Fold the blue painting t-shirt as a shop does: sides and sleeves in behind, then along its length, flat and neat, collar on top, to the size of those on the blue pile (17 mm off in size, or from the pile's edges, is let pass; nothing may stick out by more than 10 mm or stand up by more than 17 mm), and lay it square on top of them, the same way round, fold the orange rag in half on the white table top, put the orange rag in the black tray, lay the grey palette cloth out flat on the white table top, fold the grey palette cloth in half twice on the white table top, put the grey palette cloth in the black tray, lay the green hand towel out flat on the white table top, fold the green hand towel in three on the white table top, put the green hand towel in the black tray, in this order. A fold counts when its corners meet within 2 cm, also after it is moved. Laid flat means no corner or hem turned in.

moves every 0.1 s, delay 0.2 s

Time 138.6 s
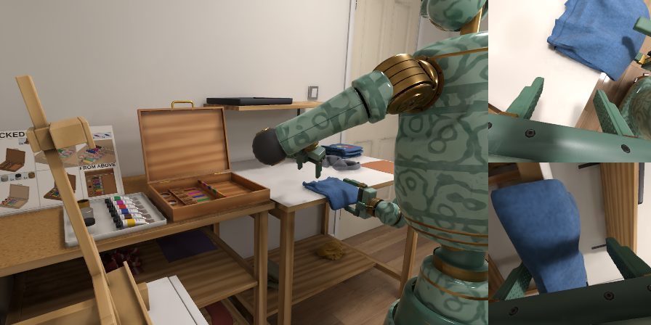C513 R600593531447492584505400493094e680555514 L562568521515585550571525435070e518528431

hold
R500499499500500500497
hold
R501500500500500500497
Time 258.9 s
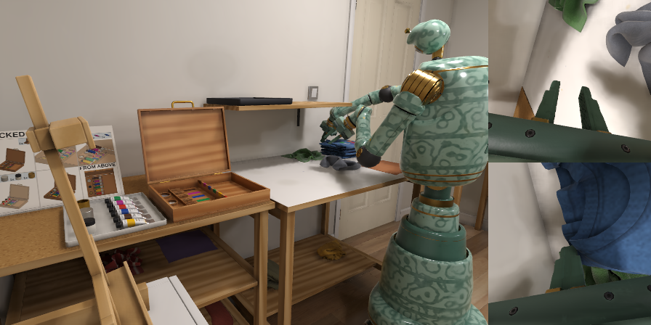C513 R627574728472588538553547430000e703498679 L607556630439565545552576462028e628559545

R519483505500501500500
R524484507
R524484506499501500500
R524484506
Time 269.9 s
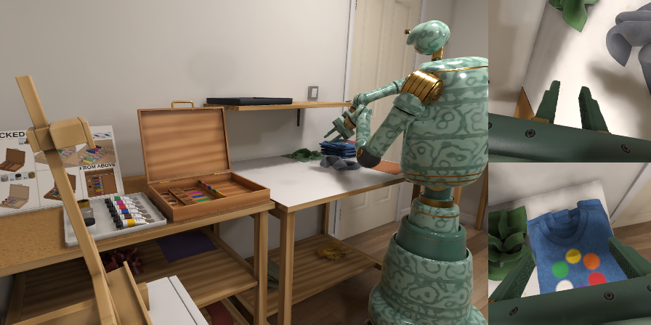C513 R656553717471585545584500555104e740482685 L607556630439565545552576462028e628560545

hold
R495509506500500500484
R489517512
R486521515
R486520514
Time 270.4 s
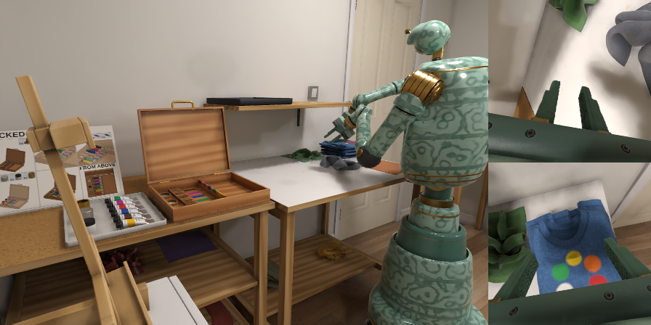C513 R654556719471585544584500554088e739483685 L607556630439564545552576462028e628560545

R487520514
R488519513
R492517508
R497514503
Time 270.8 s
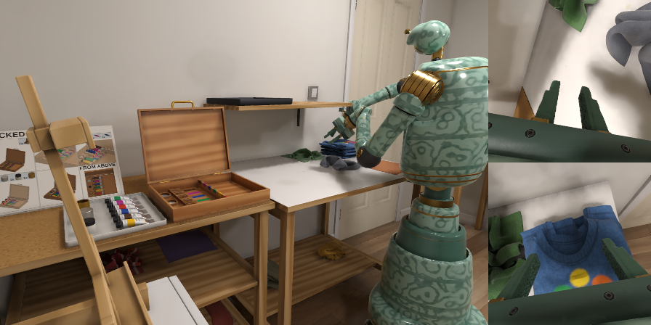C513 R648565725471585544584500554088e730488686 L607556630439565545552576462028e628560545

R500511501
R500511501
R500511500
R500511500
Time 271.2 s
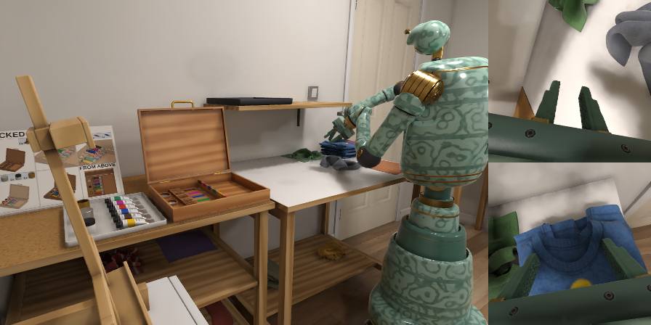C513 R647571727471585544584500554088e726492685 L607556630439565545552576462028e628560545

R500506500
hold
hold
hold
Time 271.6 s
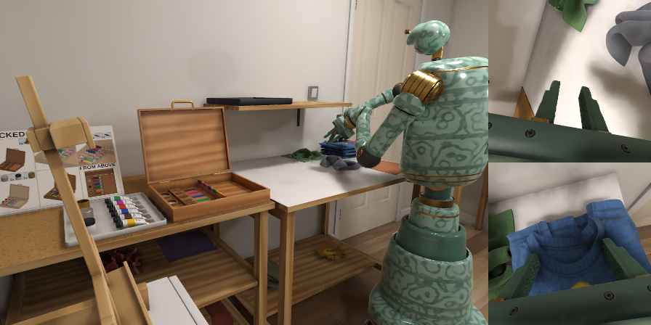C513 R647575727471585545584500554088e724494685 L607556630439565545552576462028e628560545

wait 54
R500502500
R500503500
hold
hold
R501501500
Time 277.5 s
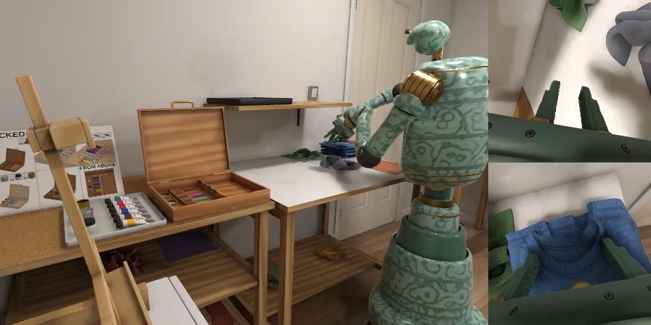C513 R647575727471585544584500554088e724494685 L607556630439565545552576462028e628560545

hold
R500501500500500500509
R500501501
R499501502
R498500503
R498500504
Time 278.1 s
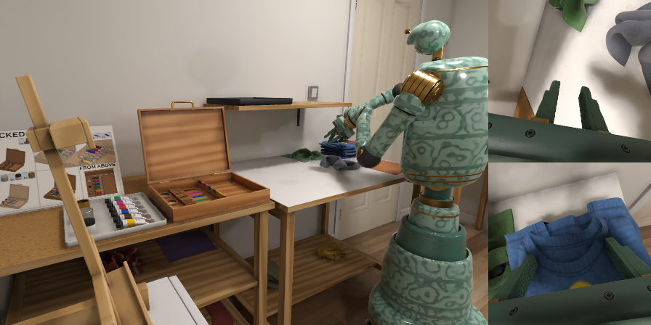C513 R647575727471585545584500554097e724495685 L607556630439565545552576462028e628560545

R498501504
R498501504
R498500505
R498500504
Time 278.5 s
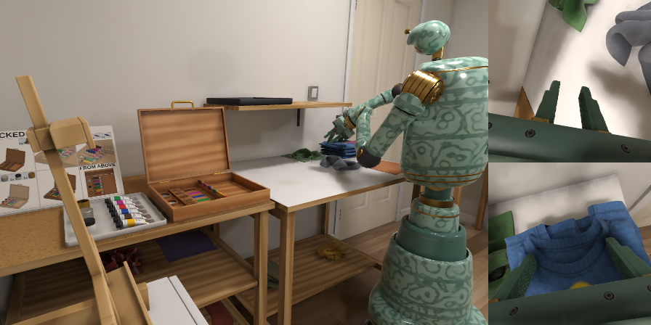C513 R646576729471585544584500554097e723495685 L607556630439565545552576462028e628560545

hold
hold
R500500501
hold
hold
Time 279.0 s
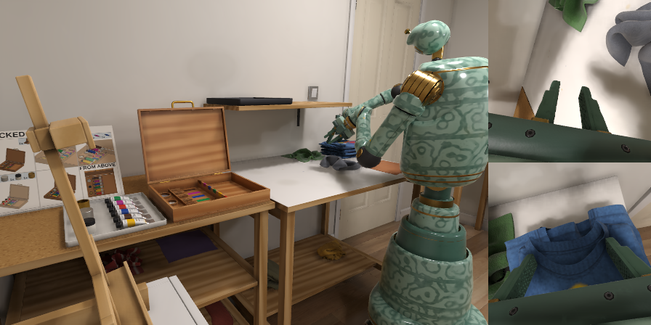C513 R645575730471585544584500554097e722495685 L607556630439565545552576462028e628560545

R500495501
R500489500e500493500
R500486500e501490500
R500487499
R500492499
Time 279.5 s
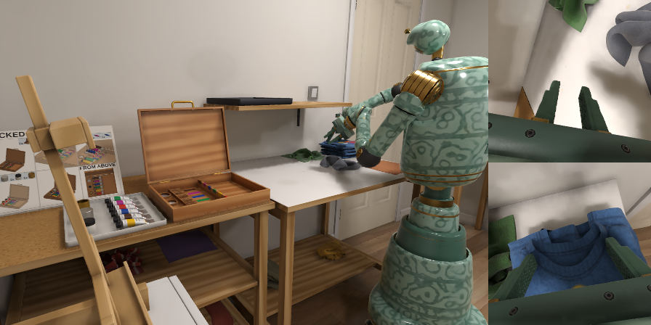C513 R645573730471585544584500554097e723494685 L607556630439565545552576462028e628559545

hold
hold
hold
R499499502500500500460
R496498504500500500460
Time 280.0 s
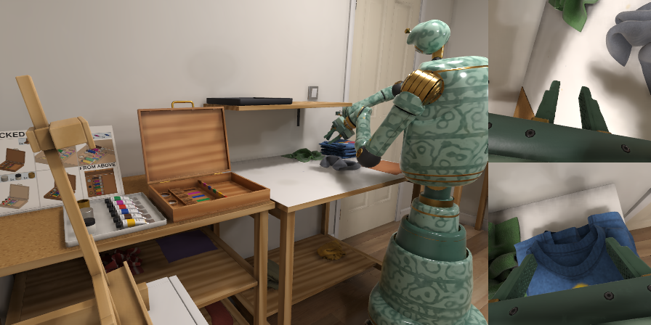C513 R645570730471585544584500554097e723491685 L607556630439565545552576462028e628559545

R495497504500500500460
R495497504500500500487
R497500503
R499505501
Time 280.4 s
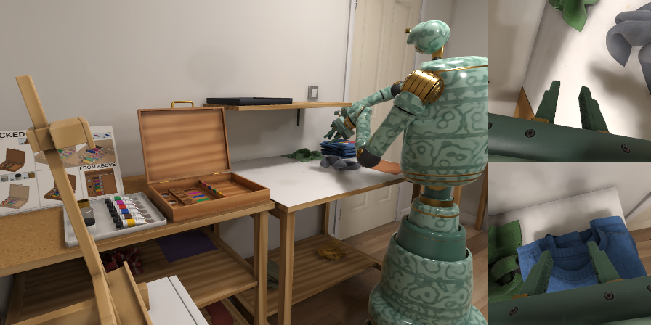C513 R644569731471585544584500554046e722492685 L607556630439565545552576462028e628559545

R499506501
R499507501
R500508500
R501509500
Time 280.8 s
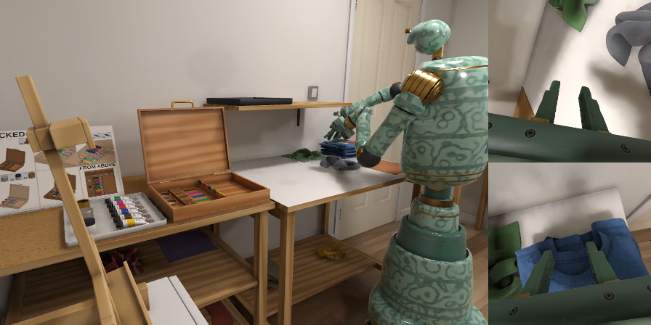C513 R643571732471585544584500554046e720493684 L607556630439565545552576462028e628559545

R500508500
R500508499
R501505499
hold
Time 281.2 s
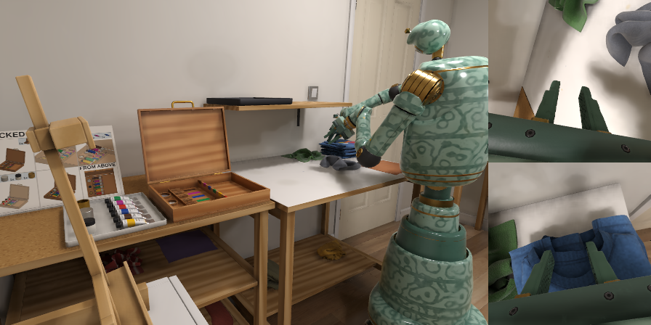C513 R643575732471585544584500554046e719495684 L607556630439565545552576462028e628559545

hold
R500500500
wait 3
R500501500
R500502500
hold
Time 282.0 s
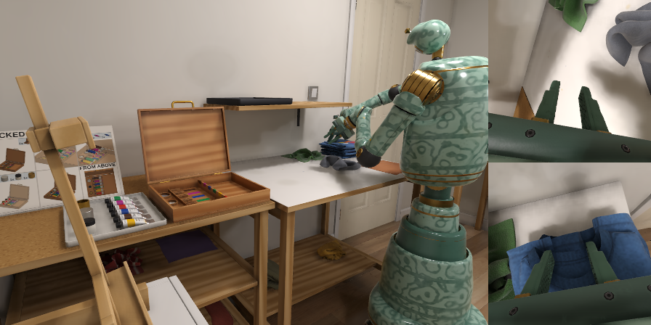C513 R643576732471585544584500554046e719496684 L607556630439565545552576462028e628559545

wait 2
R500501501
R499501503
R498501503
R498501503
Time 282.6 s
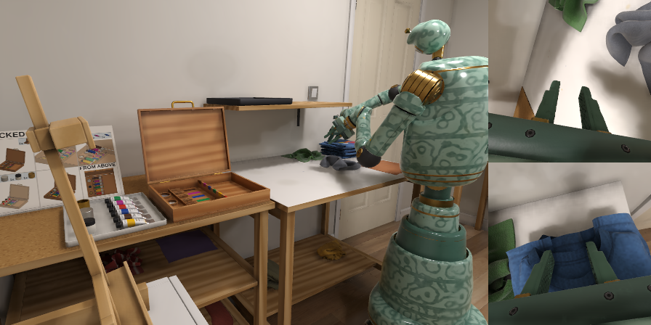C513 R643577733471585544584500554046e718497684 L607556630439565545552576462028e628559545

R499501504
R499501504
R498501504
R498500505
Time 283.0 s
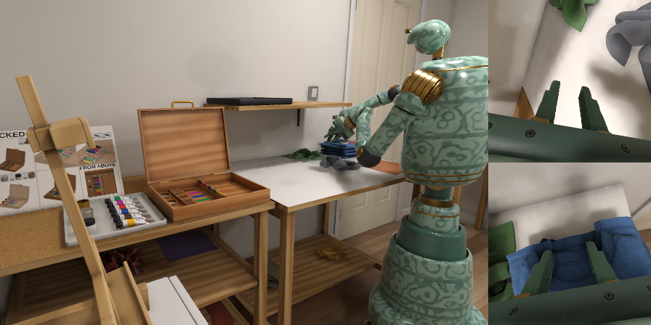C513 R642577734471585544584500554046e717497684 L607556630439565545552576462028e628559545

R498500505
R499501504
R499501502
hold
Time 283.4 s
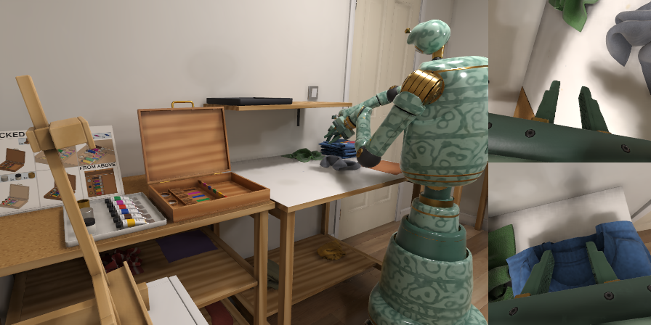C513 R641577736471585544584500554046e716498683 L607556630439565545552576462028e628559545

hold
hold
R500500501
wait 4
R502501501501502500500
R503501502501504500500
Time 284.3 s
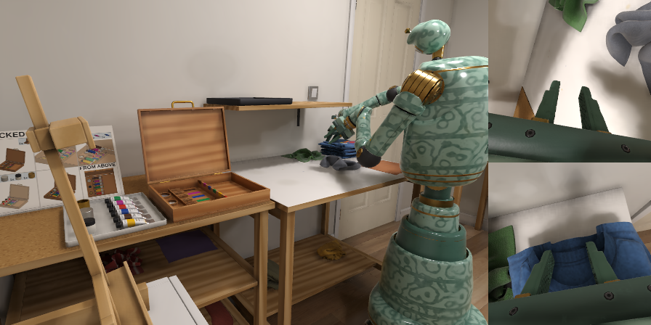C513 R641577736471585544584500554046e716498683 L607556630439565545552576462028e628559545

R504501502500505499500
R505501502500505499500
R505501503500505500500
R505501503500505500500
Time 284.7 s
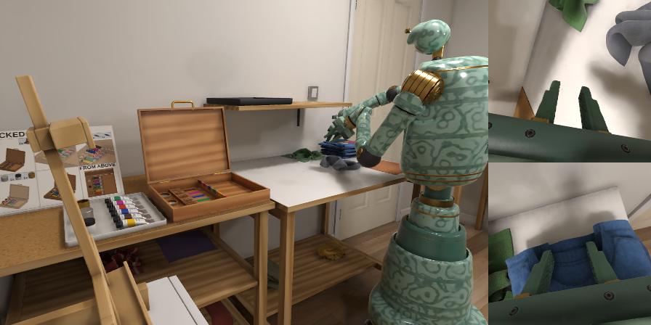C513 R642577736473585546587500550046e715498683 L607556630439565545552576462028e628559545

R504501502
hold
hold
hold
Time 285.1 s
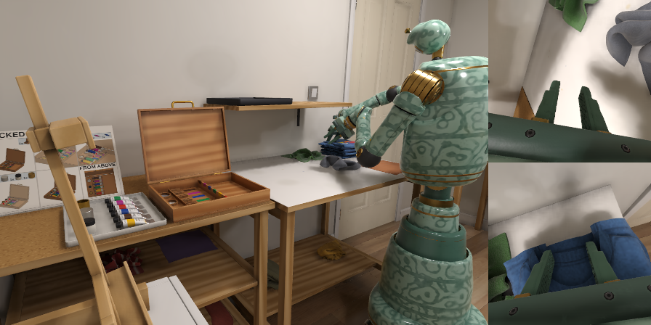C513 R643577737475585547589501546046e715498683 L607556630439565545552576462028e628559545

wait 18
R501500500
R501496500
R501492500
R501489500
R500488499
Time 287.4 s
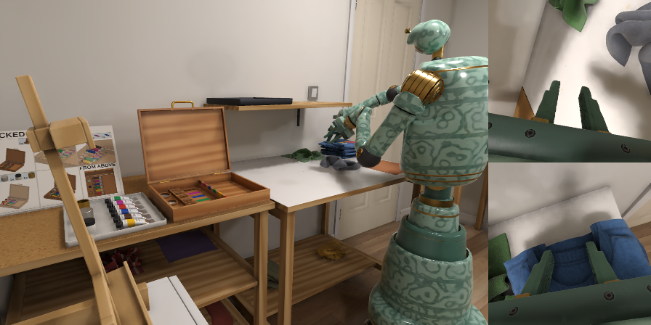C513 R643576737476585547589500545046e716497683 L607556630439565545552576462028e628559545

R500488500
R501487499e502490501
R504484492500498500500
R508481486500497500500
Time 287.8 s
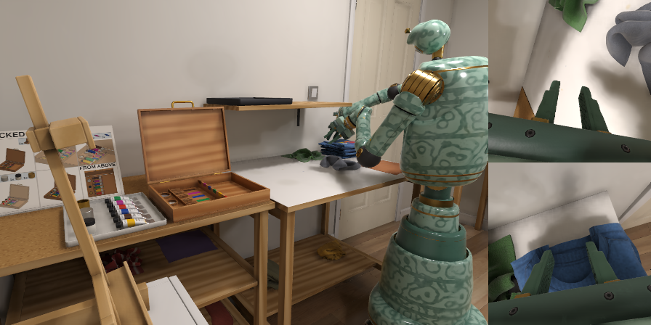C513 R643571737476585547589500545046e717495684 L607556630439565545552576462028e628559545

R510480483500496500500
R511480482500495500500
R510480482500495500500
R509481484500496500500
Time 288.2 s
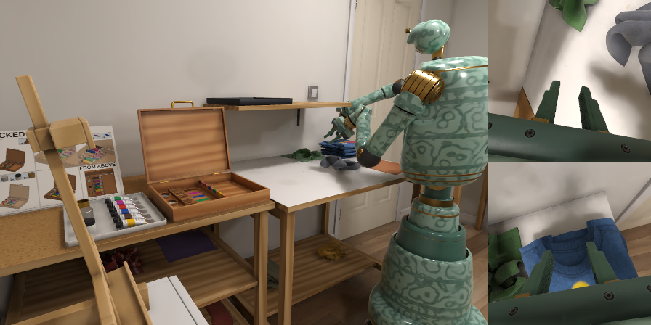C513 R647563732473585546587500550046e724489685 L607556630439565545552576462028e628559545

R506488490500497500500
hold
hold
hold
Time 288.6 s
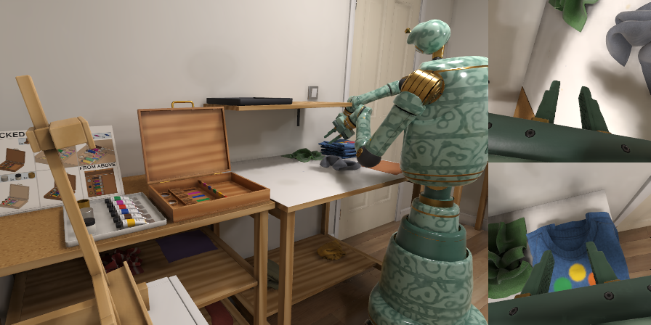C513 R650557726471584545584500554046e732485685 L607556630439565545552576462028e628559545

R506499490500500500540
R513499480500500500540
R515499475500500500540
R515499476499500499529
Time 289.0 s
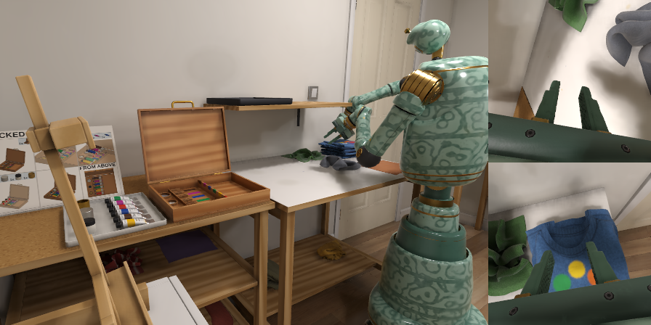C513 R651557724471584545584500554059e733485685 L607556630439565545552576462028e628559545

R515500477e513497499
R515501477500500500500e514495498
R515500476e515498498 Le500499500
R514499477
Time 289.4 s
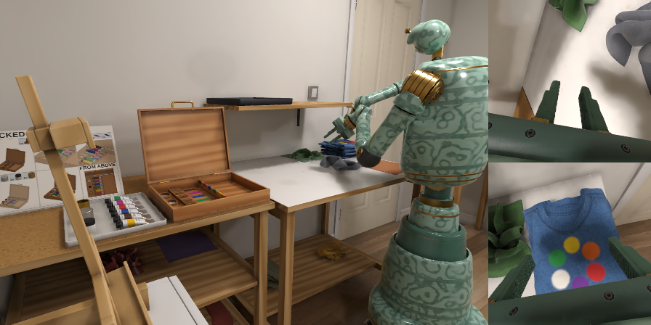C513 R658557714471585545584500554104e741484685 L607556630439565545552576462028e628559545

R508501486
hold
R501500499
hold
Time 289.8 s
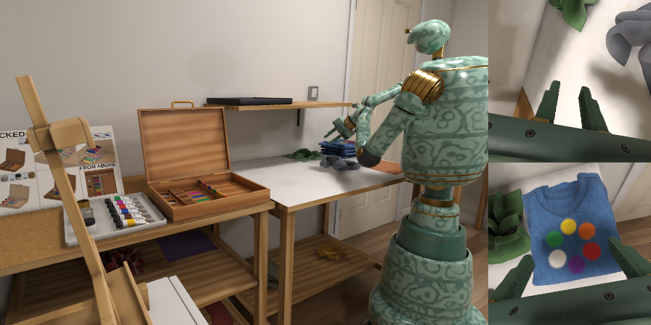C513 R663557706471584545584500554104e746484685 L607556630439565545552576462028e628559545

R501501499
R501511497
R503521495
R504525493
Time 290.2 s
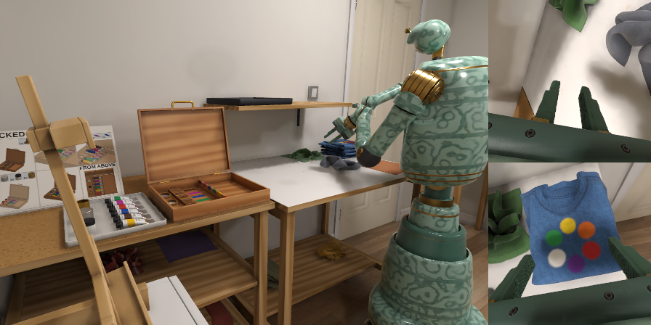C513 R663558706471585545584500554104e746484685 L607556630439565545552576462028e628559545

R504524493e499516501
R502520496e500515501
R501515499e498511500
R500512499
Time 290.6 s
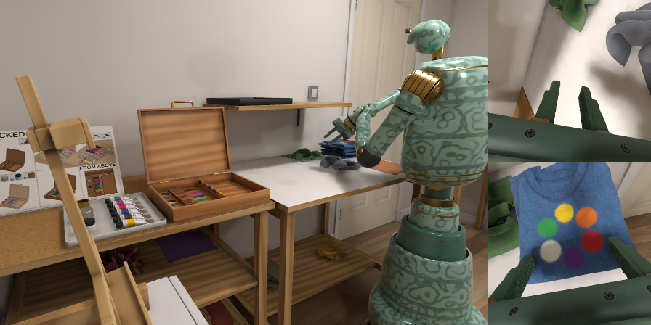C513 R664568703471585545584500554104e745489685 L607556630439565545552576462028e628559545

R500511499
R500513499
R500511501
R501507500
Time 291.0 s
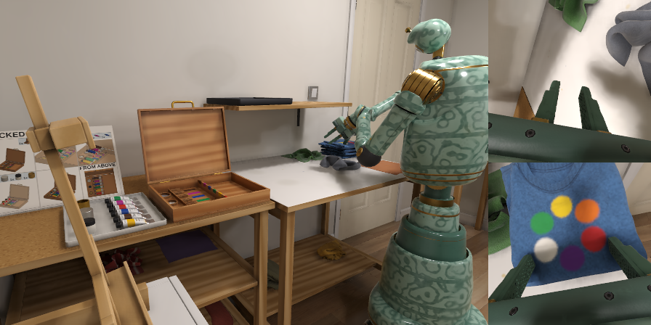C513 R664574703471585545584500554104e744492685 L607556630439565545552576462028e628558545

hold
hold
hold
R500496500
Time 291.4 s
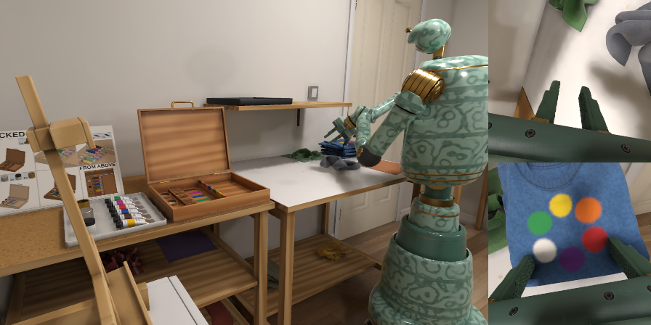C513 R664576703471584545584500554104e743494685 L607556629439565545552576462028e628558545

R500489501
R500485501
R499484502
R496487507
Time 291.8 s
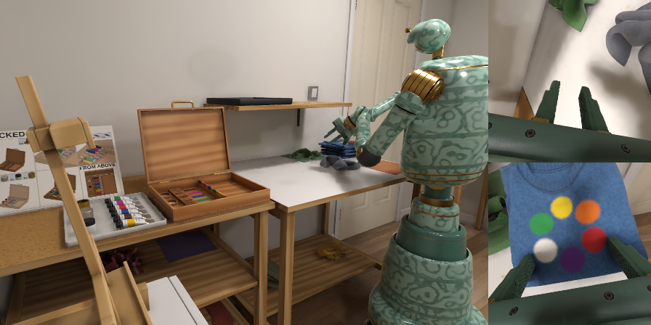C513 R664573704471585545584500554104e744493685 L607556630439565545552576462028e628558545

R493492512
R491494515
R491495515
R491499514
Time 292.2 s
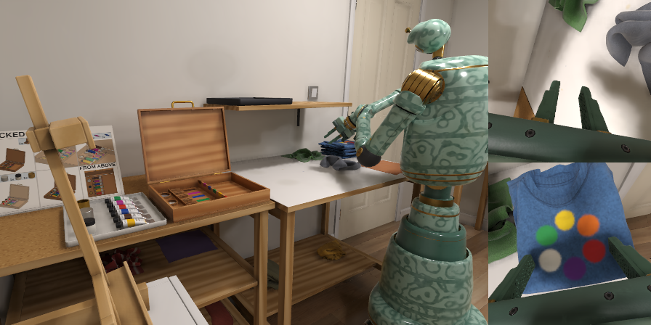C513 R662568707471585545584500554104e744491685 L607556630439565545552576462028e628558545

R491503514
R492505514
R492505513
R496508508
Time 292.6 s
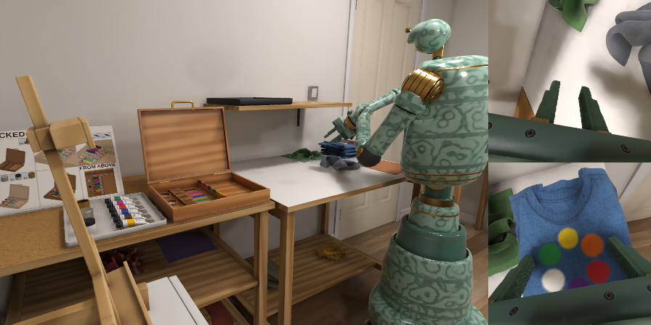C513 R658569714471585545584500554104e740491686 L607556630439565545552576462028e628558545

R499511503
R500513501
R500513500
R500508500
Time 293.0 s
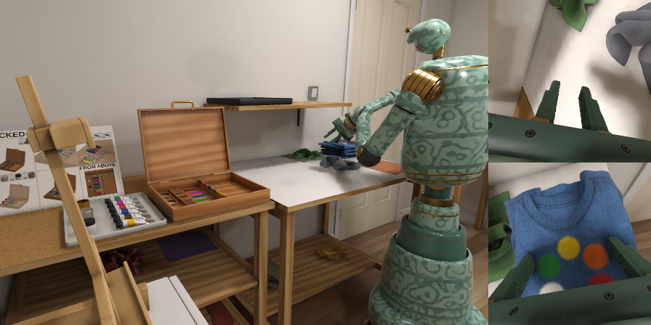C513 R656573717471585545584500554104e737493686 L607556630439565545552576462028e628558545

hold
hold
hold
hold
hold
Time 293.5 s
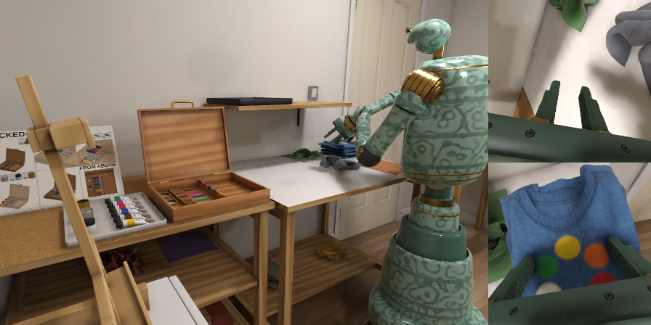C513 R656575717470584545584501555104e736494686 L607556630439565545552576462028e628558545

hold
R500496500500500499505e497494501
R500490501
R500486501
R499484501
R496488507
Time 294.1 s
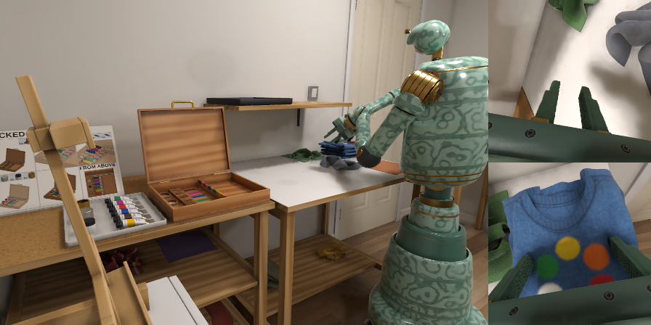C513 R656573717471585545584500555109e736492686 L607556630439565545552576462028e628559545

R491492516
R488495519
R488496518
R490498518
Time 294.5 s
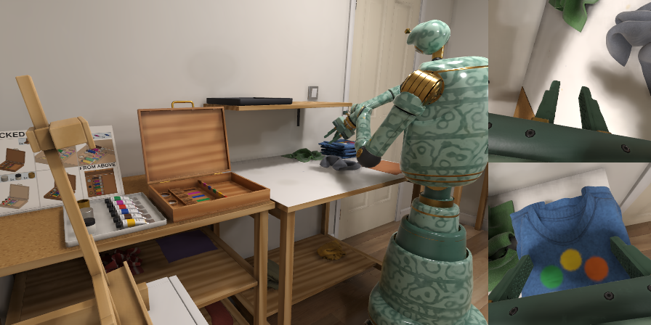C513 R653568722471585544584500555109e735490686 L607556630439565545552576462028e628559545

R491501516
R491504516
R492505515
R495506509
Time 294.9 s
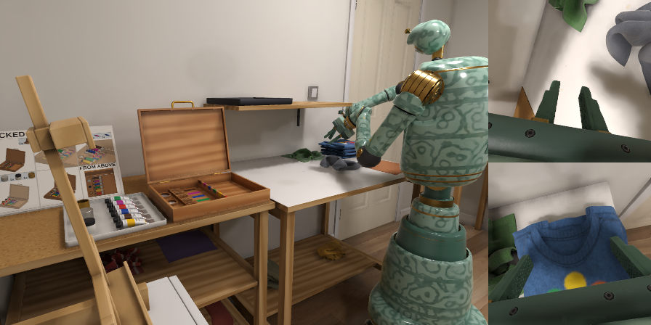C513 R649568729471585544584500555109e729491686 L607556630439565545552576462028e628559545

R498508503
R500509499
R500509500
R500510500
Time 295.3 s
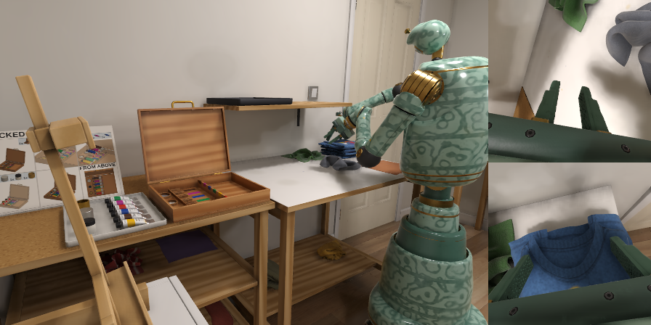C513 R647572732471585544584500555109e724494685 L607556630439565545552576462028e628559545

R500510500
hold
R501502499
hold
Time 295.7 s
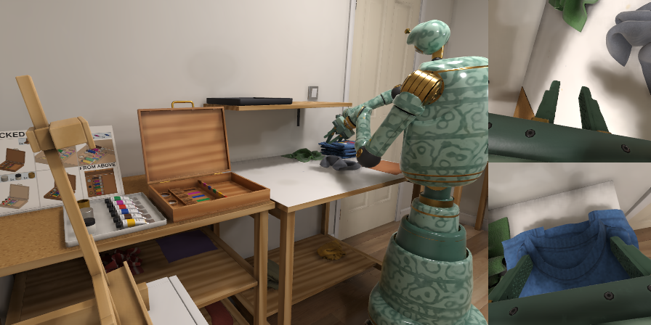C513 R647576733471585545584500554109e723496685 L607556630439565545552576462028e628559545

hold
hold
R501494500
R501487500
R500483500
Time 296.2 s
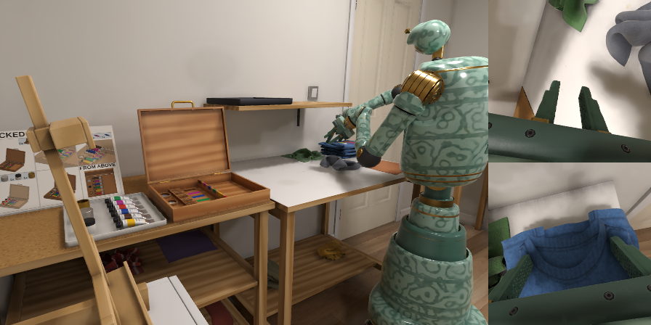C513 R647576732471585545584500554109e723496685 L607556630439565545552576462028e628559545

R500481498
R503478495e506485501
R505475491
R506474488
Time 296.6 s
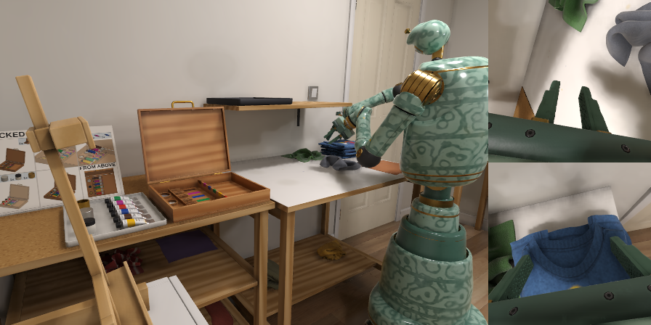C513 R647569732471585545584500555109e725493685 L607556630439565545552576462028e628559545

R506474488
R506473488
R505476489
R504485493
